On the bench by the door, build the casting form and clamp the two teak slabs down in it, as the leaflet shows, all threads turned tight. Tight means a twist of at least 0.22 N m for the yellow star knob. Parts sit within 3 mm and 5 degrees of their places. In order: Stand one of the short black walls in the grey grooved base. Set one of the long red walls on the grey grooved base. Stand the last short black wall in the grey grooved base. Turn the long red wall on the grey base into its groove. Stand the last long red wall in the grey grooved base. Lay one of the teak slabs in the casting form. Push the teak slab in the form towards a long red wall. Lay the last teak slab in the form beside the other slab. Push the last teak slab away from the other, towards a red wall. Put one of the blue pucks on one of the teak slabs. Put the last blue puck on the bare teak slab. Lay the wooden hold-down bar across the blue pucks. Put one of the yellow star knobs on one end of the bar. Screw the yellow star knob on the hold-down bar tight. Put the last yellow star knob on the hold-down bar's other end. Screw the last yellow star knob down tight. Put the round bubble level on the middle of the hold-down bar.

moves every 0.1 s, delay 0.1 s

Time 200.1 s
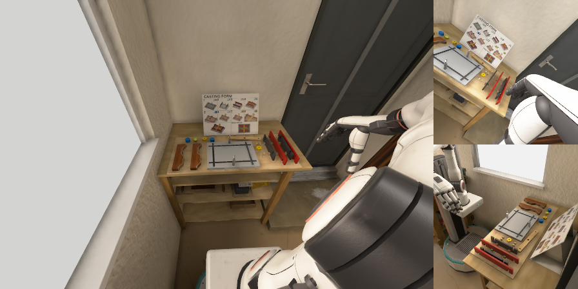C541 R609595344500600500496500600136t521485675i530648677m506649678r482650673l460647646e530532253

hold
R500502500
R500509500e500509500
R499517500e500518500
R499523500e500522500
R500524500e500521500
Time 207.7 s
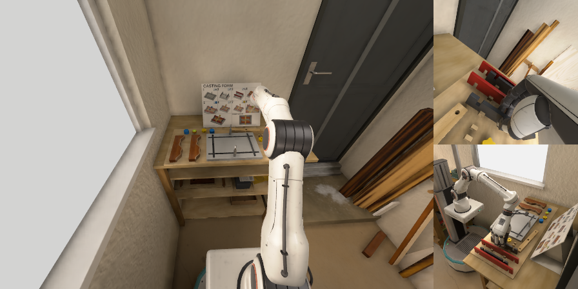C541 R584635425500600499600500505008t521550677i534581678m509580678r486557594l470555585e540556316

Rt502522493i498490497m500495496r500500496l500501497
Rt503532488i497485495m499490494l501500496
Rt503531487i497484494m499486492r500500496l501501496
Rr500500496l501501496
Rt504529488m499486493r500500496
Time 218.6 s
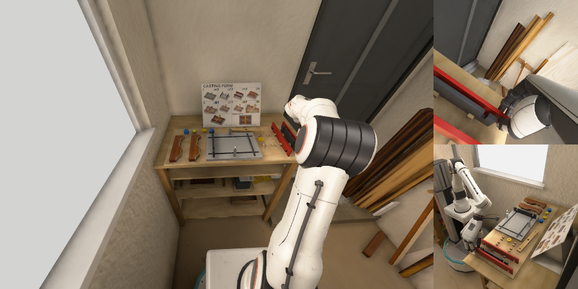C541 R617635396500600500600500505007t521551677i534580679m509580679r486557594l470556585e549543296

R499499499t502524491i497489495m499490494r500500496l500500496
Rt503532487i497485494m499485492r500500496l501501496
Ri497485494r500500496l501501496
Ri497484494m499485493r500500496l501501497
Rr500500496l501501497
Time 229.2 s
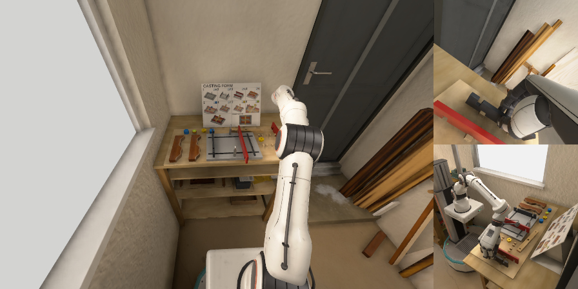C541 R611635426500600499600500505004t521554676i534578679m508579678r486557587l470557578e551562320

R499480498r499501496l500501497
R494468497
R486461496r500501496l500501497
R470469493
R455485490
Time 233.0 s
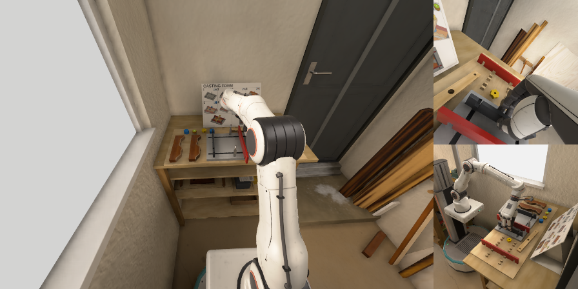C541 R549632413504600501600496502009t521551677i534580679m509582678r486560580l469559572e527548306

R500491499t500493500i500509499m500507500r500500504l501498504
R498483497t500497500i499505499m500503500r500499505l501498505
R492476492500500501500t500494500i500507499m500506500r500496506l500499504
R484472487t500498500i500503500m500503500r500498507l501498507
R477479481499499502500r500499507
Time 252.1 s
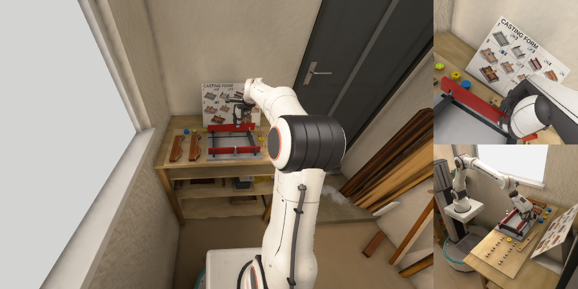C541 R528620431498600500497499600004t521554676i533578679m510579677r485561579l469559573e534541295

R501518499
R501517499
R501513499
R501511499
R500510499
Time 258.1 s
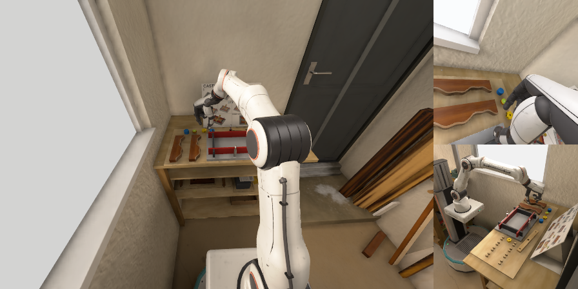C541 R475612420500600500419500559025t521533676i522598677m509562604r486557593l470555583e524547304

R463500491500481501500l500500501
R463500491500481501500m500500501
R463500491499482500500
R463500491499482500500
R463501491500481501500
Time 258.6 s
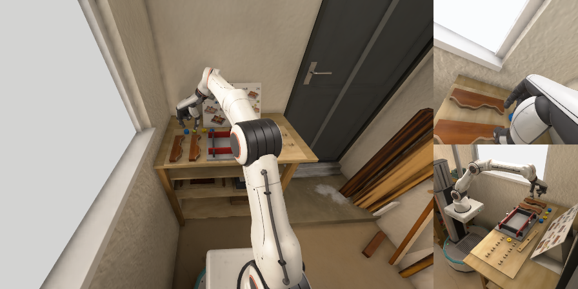C541 R454613415501600499404501526032t522530676i521604678m509562605r486557594l470556585e516557314

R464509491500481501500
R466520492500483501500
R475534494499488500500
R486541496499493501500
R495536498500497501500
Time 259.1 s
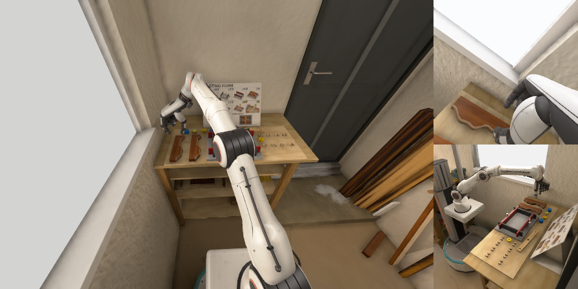C541 R437624411501600500400501497032t522529676i521604678m509562605r486557594l470556585e507570322

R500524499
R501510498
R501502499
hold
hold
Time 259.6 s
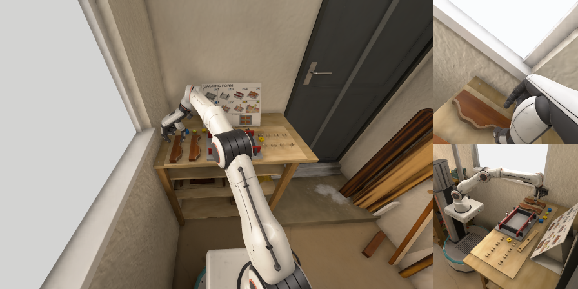C541 R436633411501600500400501495032t522529676i521604678m509562606r486557594l470556585e507569322

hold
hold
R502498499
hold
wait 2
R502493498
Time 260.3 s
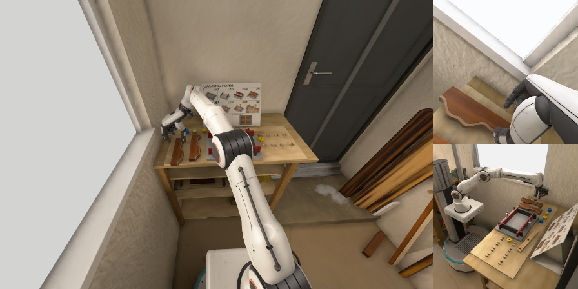C541 R436633411501600500400501495032t522529676i521604678m509562606r486557594l470556585e507569322

R503489496
R505492489500499500500
R508500482
R507505483500499500500
R505506488
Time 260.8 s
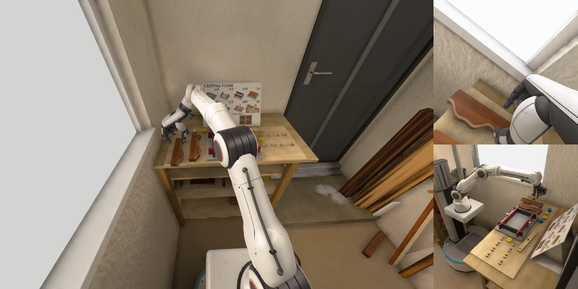C541 R438632405501600500400501494032t522529676i521604678m509562606r486557594l470556585e509562317

R503505494
hold
hold
R501506499
R501515499
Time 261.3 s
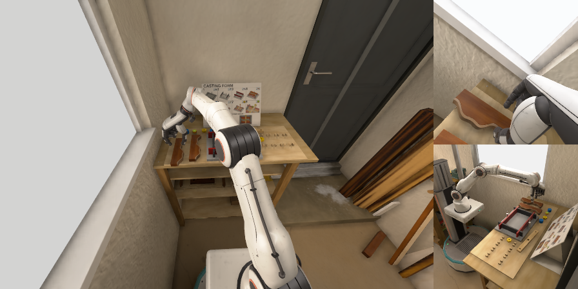C541 R439635404501600500400501494032t522529676i521604678m509562606r486557594l470556585e510561316

R501518499
R501515499t500502500i500497500
R501509499t500504500i500495500
R501503499
Rt500504500i500495500
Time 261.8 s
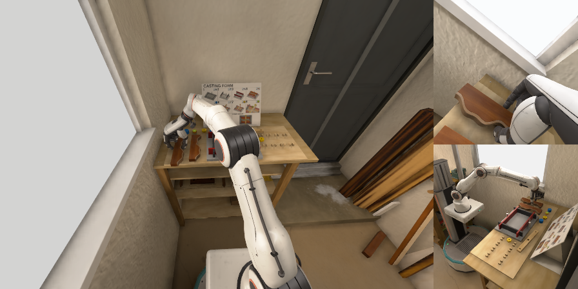C541 R439641404501600500400501494027t522533676i522600678m509562605r486557594l470556585e510562316

Ri500495500
R501499499t500503501i500495500
Rt500503501i500495500
Rt499504500i499500500
Rt500504499i500495499m500500499r500500499
Rt501512497i502487497m500500496r500500496l500501497
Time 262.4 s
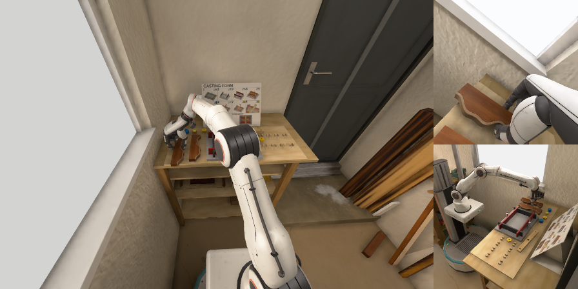C541 R439641404501600500400501494021t521536677i521596678m509562605r486557594l470556585e510562316

Rt502520495i503478494m500499495l501500496
Rt502521494i503478493m500500495r500500496l501501496
R501499499500499500500t502523494i503477493m500500495r500500496l501501496
Rm500500495r500500496
R501498499m500500496r500501496l500501497
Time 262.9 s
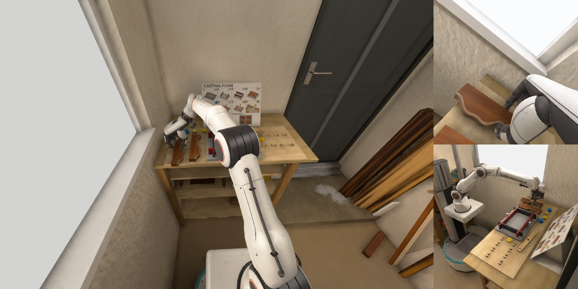C541 R439642404501600500400501493019t522537677i522593678m509562597r486557587l470557579e509562317

R501497499m500500496r499501496l500501497
R501489499m500500496r499501496l500501497
R503479499500501500500m500500496r499501496l500501497
R509465500500505500500
R517457501500509500500m500501497r500501497l500501497
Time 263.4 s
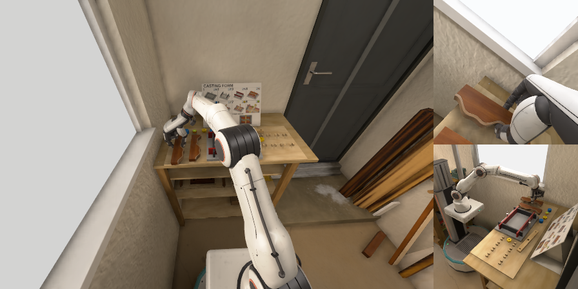C541 R440634404501600499400501496019t522537677i522593678m509562591r486559582l469559574e511559315

R527464502500513501500
R535480503500517500500m500502498r500502498
R537492503500519500500
R537496503500519500500
R537498503500519500500
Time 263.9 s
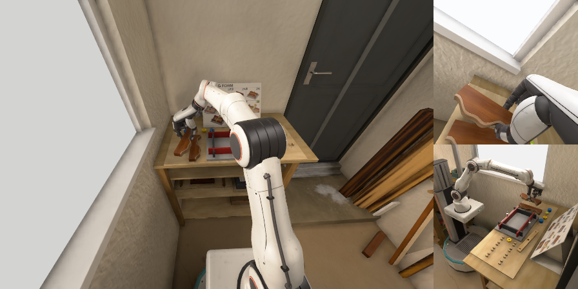C541 R460623407500600499405500531020t522537677i522593678m509564589r486560579l469560572e520548304

R537497503500519499500
R538497503500519499500
R537497503501518499500
R537498503501519499500
R537498502500519499500
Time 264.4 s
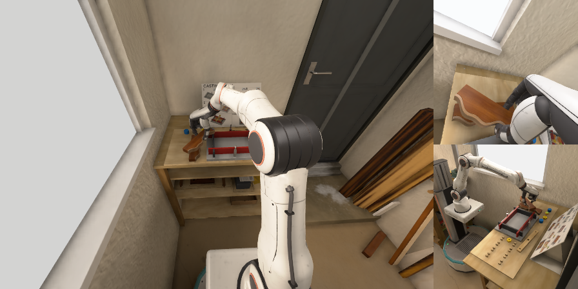C541 R478623409500600500420500560020t522537677i522593678m509564589r486560579l469560572e527541293

R537498502500518499500
R538498503500519499500
R537498503500519499500
R537498504500519499500
R537498503500519499500
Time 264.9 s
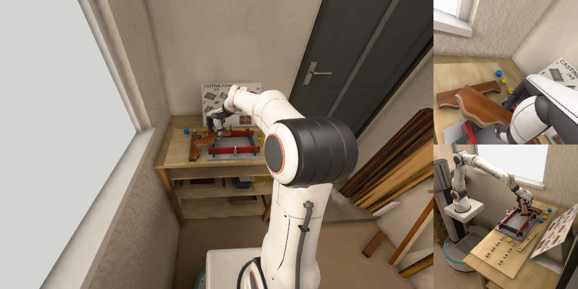C541 R500623411499600499450500587020t522537677i522593678m509564589r486560579l469560572e531537285

R537497503501519499500
R536497503501518498500
R536498503500518498500
R536499504500518499500
R534499503500517499500
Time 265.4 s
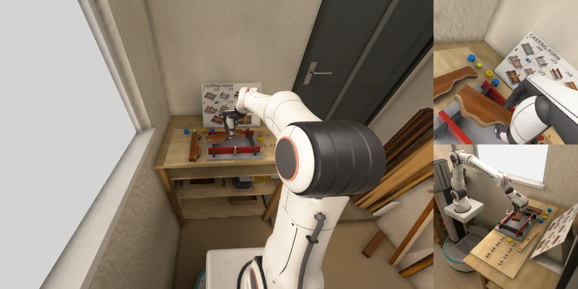C541 R518622413499600500480500598020t522537677i522593678m509564589r486560579l469560572e533535280

R525500502500513499500
R516502501500509498500
R508501500
R502500500500501499500
hold
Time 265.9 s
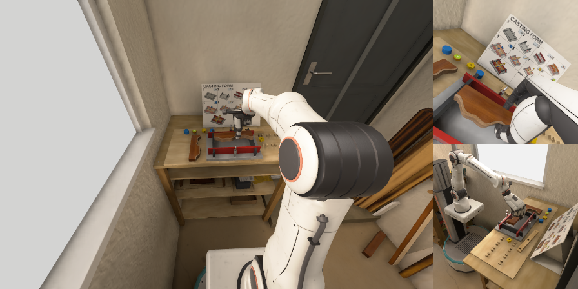C541 R526623414500600500495500600020t522537677i522593678m509564589r486560579l469560572e534535280

R500499499
hold
hold
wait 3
R501502498499500502500
R501507498499501504500
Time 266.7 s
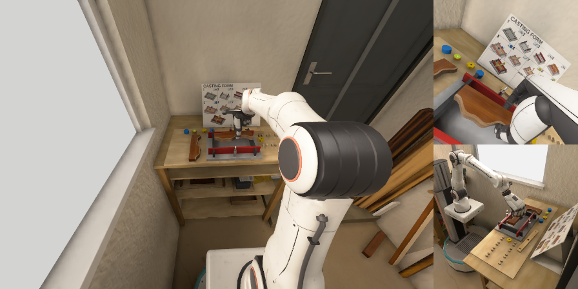C541 R526624413499600499495501600020t522537677i522593678m509564589r486560579l469560572e534535280

R501514498499501504500
R501518499
R501520499
R501518499
R500515498
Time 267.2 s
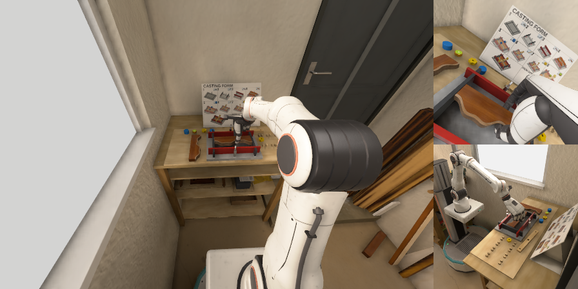C541 R526635413496600498496502600020t522537677i522593678m509564589r486560579l469560572e534536283

R500510498
R500504499
R501500499
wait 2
Rt502518496i502484496
Rt501506499i501494499
Rt500499500i500501500
Rt500499500i500501500
Rt500498500i500502500
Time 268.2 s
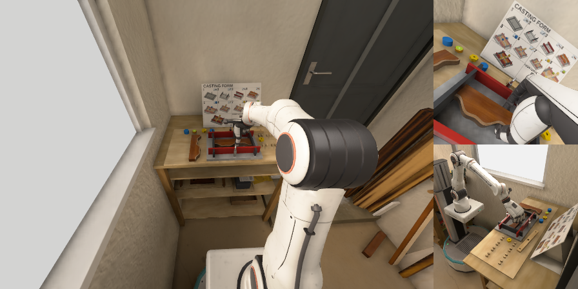C541 R526637413496600498496502600024t522535677i522596678m509564589r486560579l469560572e534537284

Rt500498500i500502500
Rt500496500i500503500
Rt500497500i500503500m500500501r500500501l500500501
Rt500499500m500499507r500496504l500499502
Ri500502500m500497510r500498508l501497507
R500498499m500497511r500499506l502495507
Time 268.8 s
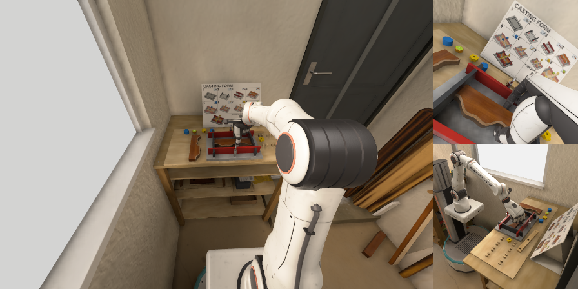C541 R526637413496600498496502600027t521532677i522600678m509561597r486558585l469557577e534537284

R500491499m499500508r500500504l501498507
R499484498501500500500t500504500i500497500m499501507r500499508l501499507
R493483492505500499500t500506500i500495500
R486487485508500499500
R481492481510501498500t500504500i500495500
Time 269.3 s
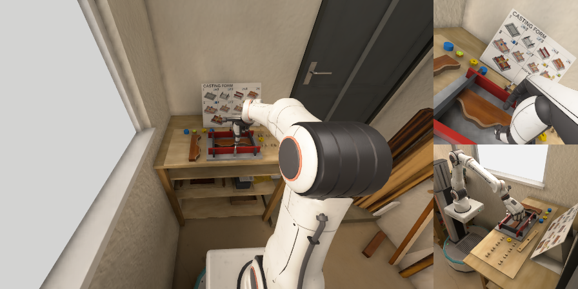C541 R522630410497600507496493600020t522538677i522597678m509562605r486557594l470555585e534534277

R481495482511501498500t500505499i500494499m500500499r500500499l500500499
R484499485509500498500t500501500i499498500m500500501r500501500
R489501489506500499500t500505499i500494499m500500499r500500499
R494502494t501511497i501488497m500500496r500500496l501501497
Rt499499500i499500500m500500501r500500501l501500500
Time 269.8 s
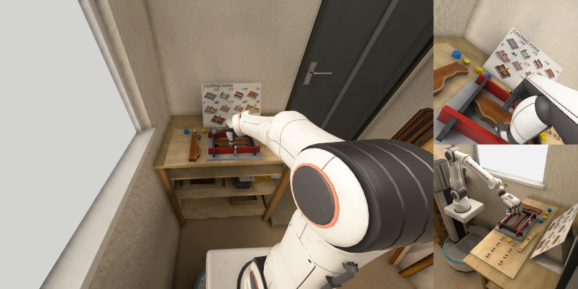C541 R515630405500598519496481598009t522544675i522588677m509561603r486557592l470555583e533532266

Ri499505501
Rt499493502l500500502
hold
Ri500501500
R501502500
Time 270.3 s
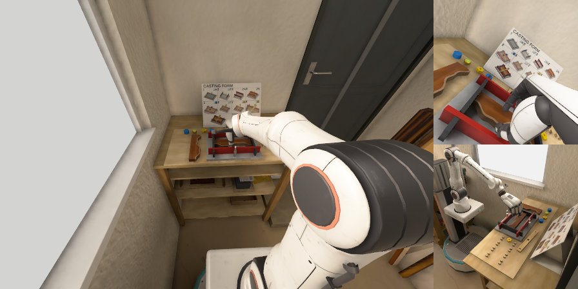C541 R515630405500598519496481598016t521540677i522593678m509561606r486557594l470556585e533532266

R501506502
R500507506m499500500
R500503511
R500500515
R500500516
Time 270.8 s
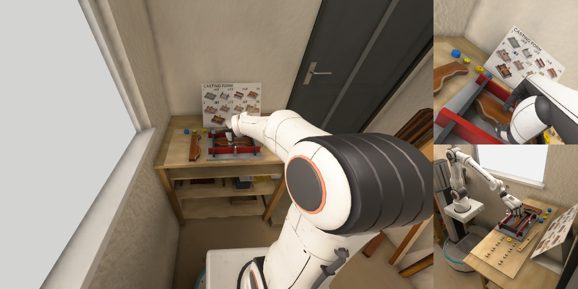C541 R515633410500598518496482598016t521539677i522593678m508562606r486557594l470556585e532533271

R499499515
R499499514i501500500
R500499512m499500499
R502499509
R502499505
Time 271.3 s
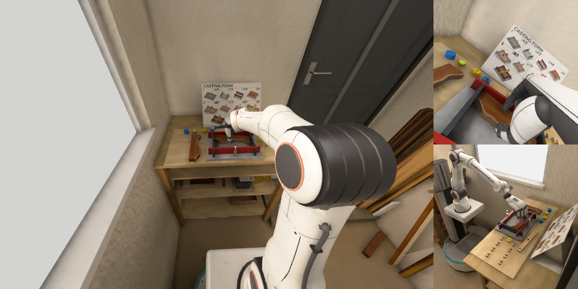C541 R515633417500598518496482598017t521539677i524592678m507562606r486557594l470556585e532535278

Rt500502499m499500500
Ri500501500
Rt501502500i501501500m499500500
Rm499500500
R500494499i501501500m499500500
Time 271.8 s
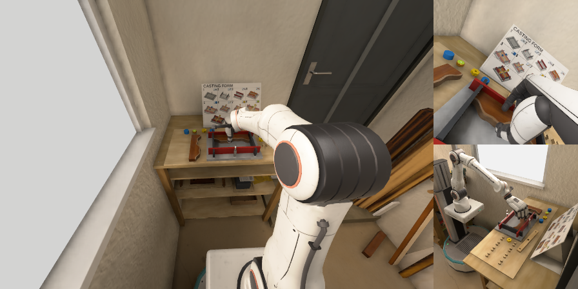C541 R515633417500598518496482598016t521540677i525593678m506562606r486557594l470556585e532535278

R500486499500501500500m499500500
R496479498500504500500t500493500i501507500m499500500
R490478495499508500500t500487500i501513500m499500500
R486479494498512500500t499482500i499517500
R483485494498515500500t500484500i500515500
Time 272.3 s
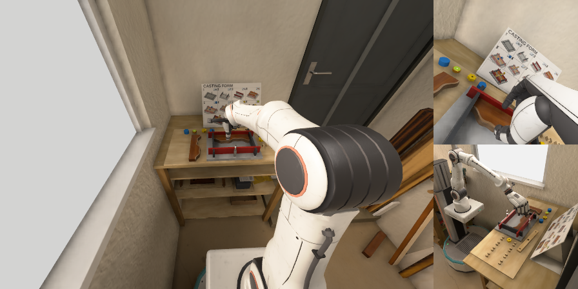C541 R510622416501599517510483598038t521526677i526608678m505562606r486557594l470556585e531534275

R480493494497518500500t500490500
R479498494498519500500
R479499494498519500500i498501500m501500500
R479500493497519500500i497500500
R478500494497519501500i497500500m501500500
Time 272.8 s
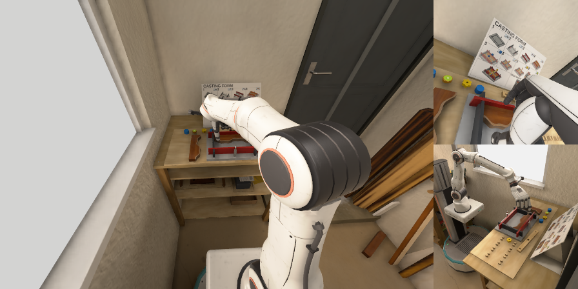C541 R499621412505599512545487589048t521519677i524614678m506562606r486557594l470556585e525536279

R479500494498518501500m501500500
R479500493498518501500i499500500
R479501493497518501500m501500500
R479501493497518501500
R480501493497518501500i499499500m501500500
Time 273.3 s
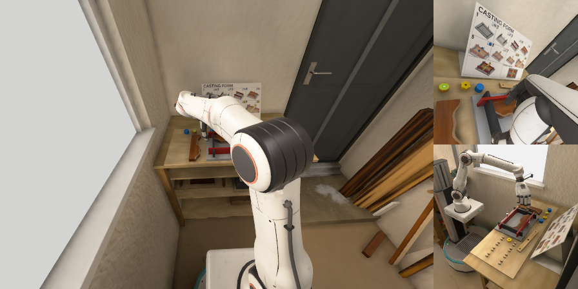C541 R489621409506600507570490571048t521519677i523614678m507562606r486557594l470556585e515541289

R480500493497519502500m502500500
R480500493498519502500i499500500
R480501493498518502500
R480501492498518502500
R480501493498518502500
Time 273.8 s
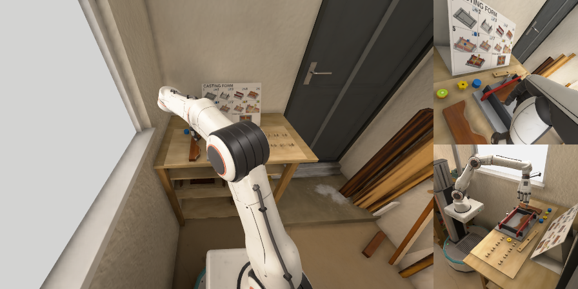C541 R477621406504600503591495542048t521519677i521614678m509562606r486557594l470556585e504550299

R480501493498518502500
R480503493498518502500
R481511493498518502500
R484520494498516503500
R490524495498510502500
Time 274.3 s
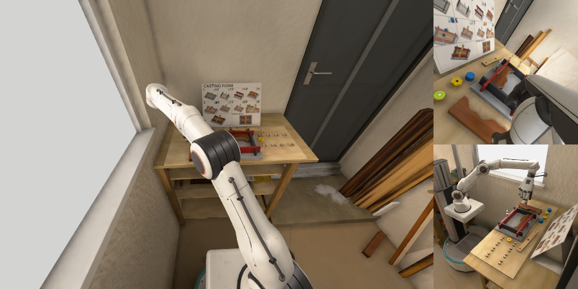C541 R467626403501600501600498509048t521519677i521614678m509562606r486557594l470556585e494564310

R496520497499504501500
R499512498
hold
hold
hold
R501507499
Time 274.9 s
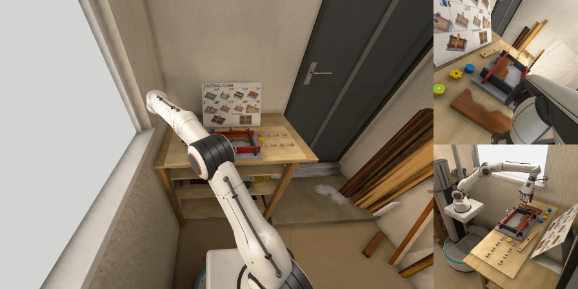C541 R465632402501600500600499506048t521519677i521614678m509562606r486557594l470556585e493566311

R502515499
R502518499
R501515499t500503500i500497500
R501509499t500505500i500495500
Rt500505500i500495500
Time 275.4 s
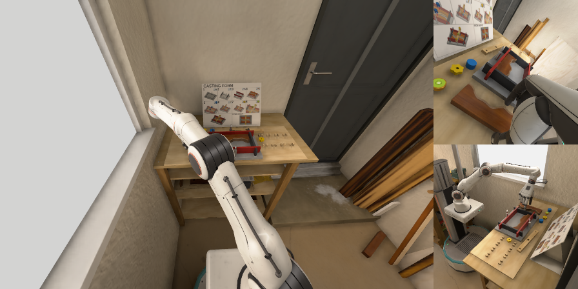C541 R465640402501600500600499506046t521520677i521612678m509562606r486557594l470556585e493566311

R501499499t500505500i500495500
Rt500504500i500495500
Rt500504500i500495500
Rt500505500i499500500
Rt500504499i500496499r500500499
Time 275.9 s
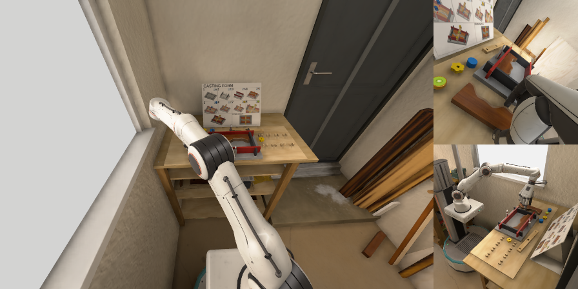C541 R465640402501600500600499506036t521527677i521607678m509562606r486557594l470556585e493566311

Rt501512498i502488498m500500496r500500496l500500497
Rt501520496i502479496m500499495l501500496
Rt501522496i502478496r500500496l501501496
Rt501523496i502477496m500500495r500500496l501501496
Rm500500495r500500496
R501497499r500500496l501501497
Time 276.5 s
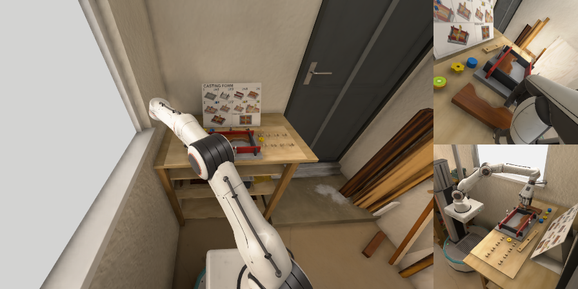C541 R465640402501600500600499506034t521528677i521604678m509562598r486557587l470557579e493566311

R501490499m500500496r500501496l500501497
R501480499m500500496r499501496l500501497
R502466498
R504454499500498500500m500501496r499501497l500501497
R511452500500493500500
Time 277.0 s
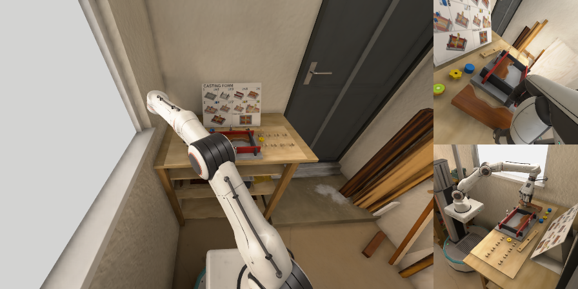C541 R466626402501600500600499507034t521528677i521604678m509562592r486558582l469558574e494565310

R518459501500487500500
R524474502500484500500m500502498r500502498l500501499
R526487502500482500500
R526496502500481500500
R525498501501482500500
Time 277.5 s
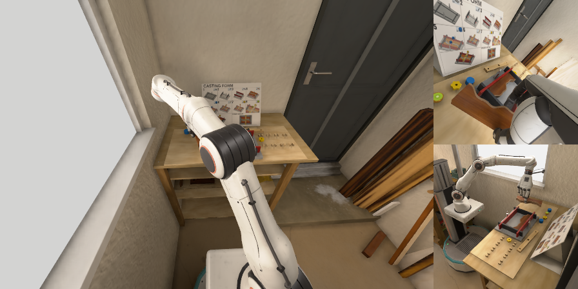C541 R479615404501600499592500540035t521528677i521604678m509564589r486560580l469560572e505550300

R526499501501482500500
R526499501501482501500
R526498502501482501500
R526498502501481500500
R526498502501481500500
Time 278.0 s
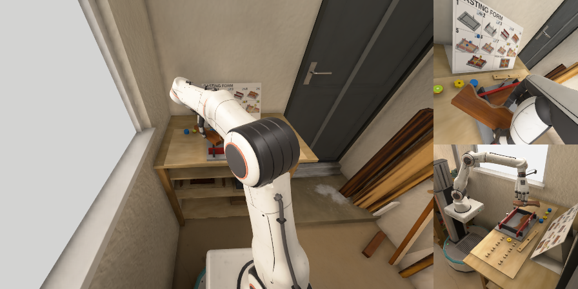C541 R492615405501600499572500570035t521528677i521604678m509564589r486560580l469560572e517540288

R527498502501482501500
R527498501502482501500
R527499501502481500500
R526498502501482500500
R526498502500482501500
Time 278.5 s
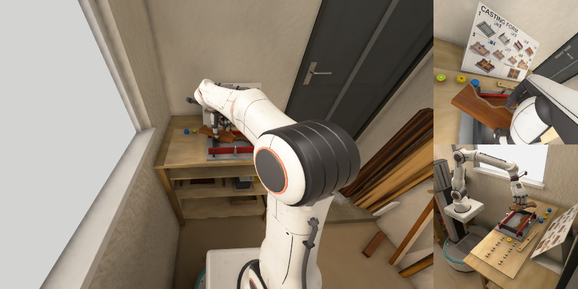C541 R506615407501600499543500590035t521528677i521604678m509564589r486560580l469560572e526535278

R526499502501482501500
R526498502501482501500
R526499502501481500500
R526500502501482500500
R525505501500483501500
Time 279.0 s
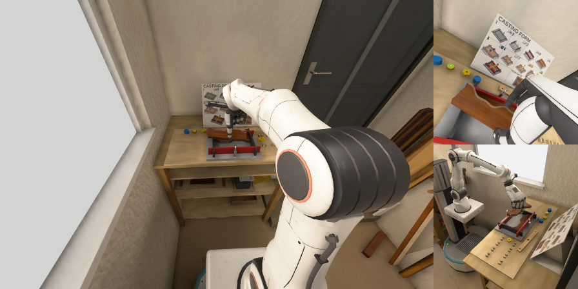C541 R518615408501600499512501599035t521528677i521604678m509564589r486560580l469560572e532534273

R523510501500484501500
R516515501501489501500
R509516500501494500500
R503510499
R501503499
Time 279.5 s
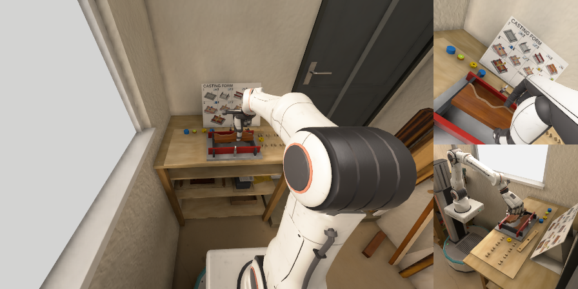C541 R526622409501600500494501600035t521528677i521604678m509564589r486560580l469560572e534534275

hold
hold
R501500499500500502500
R501503499500500504500
R501508499500500504500
R501512499500500503500
